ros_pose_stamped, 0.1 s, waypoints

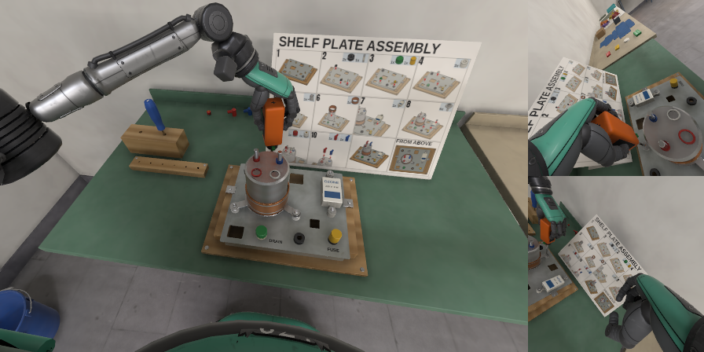R 428 -331 411, 0 0 -100, 94 34 0, 10, tips 18 29 107, 17 65 108, 6 44 74, -10 40 66, -22 39 59. L 508 49 236, -1 0 -100, -24 97 1, 37, tips 16 -19 124, 21 -71 125, 5 -70 125, -12 -66 121, -28 -88 110. Base. Head 8 48. Camera 104 11 558, 61 9 -78, 14 -99 -1
right_pose: {position: {x: 0.4276, y: -0.3310, z: 0.4114}, orientation: {x: -0.573, y: -0.820, z: -0.002, w: 0.001}}
right_gripper: {position: 0.0104}
right_thumb: {thumb_x: 0.0176, thumb_y: 0.0290, thumb_z: 0.1066}
right_index: {index_x: 0.0175, index_y: 0.0653, index_z: 0.1083}
right_middle: {middle_x: 0.0063, middle_y: 0.0435, middle_z: 0.0740}
right_ring: {ring_x: -0.0100, ring_y: 0.0400, ring_z: 0.0659}
right_little: {little_x: -0.0217, little_y: 0.0391, little_z: 0.0591}
left_pose: {position: {x: 0.5079, y: 0.0486, z: 0.2355}, orientation: {x: 0.120, y: -0.993, z: -0.002, w: 0.006}}
left_gripper: {position: 0.0365}
left_thumb: {thumb_x: 0.0163, thumb_y: -0.0191, thumb_z: 0.1243}
left_index: {index_x: 0.0214, index_y: -0.0709, index_z: 0.1253}
left_middle: {middle_x: 0.0049, middle_y: -0.0704, middle_z: 0.1249}
left_ring: {ring_x: -0.0123, ring_y: -0.0659, ring_z: 0.1205}
left_little: {little_x: -0.0277, little_y: -0.0879, little_z: 0.1097}
base: {forward: 0.0000, left: 0.0000, turn_left: 0.000}
head: {pan: 0.142, tilt: 0.839}

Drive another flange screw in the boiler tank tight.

right_pose: {position: {x: 0.4283, y: -0.3307, z: 0.4105}, orientation: {x: -0.573, y: -0.820, z: -0.002, w: 0.001}}
right_gripper: {position: 0.0112}
right_thumb: {thumb_x: 0.0177, thumb_y: 0.0286, thumb_z: 0.1066}
right_index: {index_x: 0.0175, index_y: 0.0646, index_z: 0.1082}
right_middle: {middle_x: 0.0062, middle_y: 0.0439, middle_z: 0.0728}
right_ring: {ring_x: -0.0101, ring_y: 0.0398, ring_z: 0.0655}
right_little: {little_x: -0.0212, little_y: 0.0397, little_z: 0.0586}
left_pose: {position: {x: 0.5073, y: 0.0489, z: 0.2282}, orientation: {x: 0.119, y: -0.993, z: -0.004, w: 0.007}}
left_gripper: {position: 0.0215}
left_thumb: {thumb_x: 0.0163, thumb_y: -0.0434, thumb_z: 0.1183}
left_index: {index_x: 0.0208, index_y: -0.0592, index_z: 0.1224}
left_middle: {middle_x: 0.0042, middle_y: -0.0648, middle_z: 0.1233}
left_ring: {ring_x: -0.0124, ring_y: -0.0625, ring_z: 0.1199}
left_little: {little_x: -0.0278, little_y: -0.0890, little_z: 0.1096}
base: {forward: 0.0003, left: -0.0001, turn_left: 0.001}
head: {pan: 0.146, tilt: 0.837}
